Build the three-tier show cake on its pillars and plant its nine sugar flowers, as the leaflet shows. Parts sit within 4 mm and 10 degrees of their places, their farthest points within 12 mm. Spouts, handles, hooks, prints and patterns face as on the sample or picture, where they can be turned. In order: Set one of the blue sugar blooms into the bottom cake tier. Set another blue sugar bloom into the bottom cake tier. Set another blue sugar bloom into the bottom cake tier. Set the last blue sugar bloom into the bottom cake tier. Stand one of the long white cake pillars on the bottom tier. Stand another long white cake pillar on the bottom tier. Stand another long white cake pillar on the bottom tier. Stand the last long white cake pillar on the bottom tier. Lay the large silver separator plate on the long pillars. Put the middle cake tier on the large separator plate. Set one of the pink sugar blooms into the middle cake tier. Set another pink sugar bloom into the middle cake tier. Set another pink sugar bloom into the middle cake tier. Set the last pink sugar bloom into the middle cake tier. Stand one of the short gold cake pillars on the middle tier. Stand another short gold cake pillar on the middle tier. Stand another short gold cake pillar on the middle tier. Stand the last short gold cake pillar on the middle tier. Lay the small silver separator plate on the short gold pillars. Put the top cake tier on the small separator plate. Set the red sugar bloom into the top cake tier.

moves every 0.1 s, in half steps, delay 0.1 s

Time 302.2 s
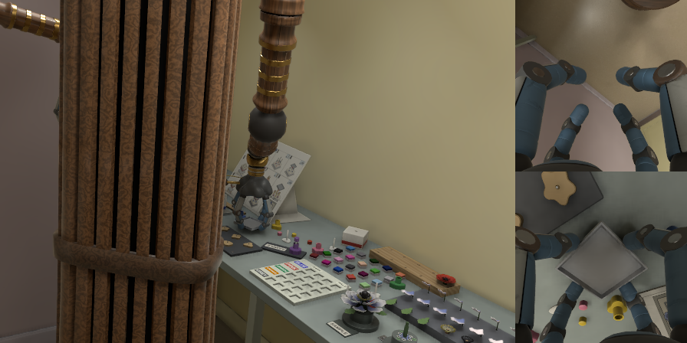C515 R513660715500600500565500576083t500450679i551500678m500552679r449500678e516554617 L369583681500600500557500418060t500540679i540500679m500460679r461500679e293485615

R491408505500504500500
R484398509500506500500
R476396516500508500500
R469400522498508501500
R459404530498508501500
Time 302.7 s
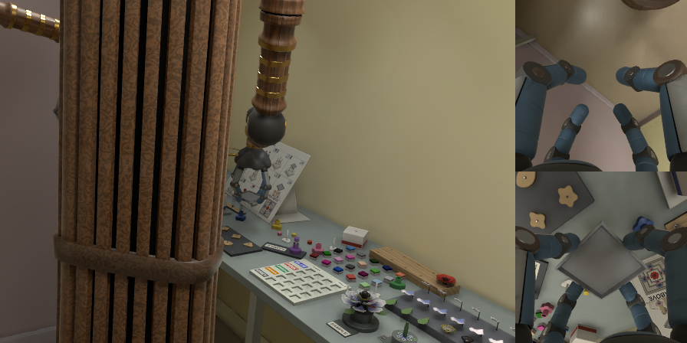C515 R508635718500600501569499573082t500450679i551500678m500552679r449500678e516555612 L368583681500600500557500418060t500540679i540500679m500460679r461500679e293485615

R450408535498508501500
R441416538500510500500
R436422542500510500500
R433430547498508501500
R428438550500508500500
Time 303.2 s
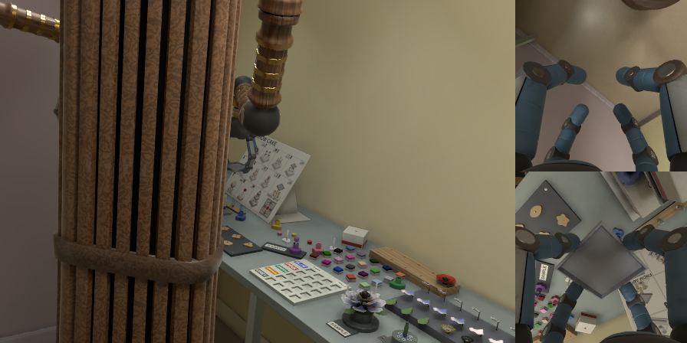C515 R493612729500600501575499566082t500450679i551500678m500552679r449500678e511551624 L368583681500600500557500418060t500540679i540500679m500460679r461500679e293485615

R424444552500508500500
R424448550501508502500
R422450552501508502500
R422452552501508502500
R424452550501506502500
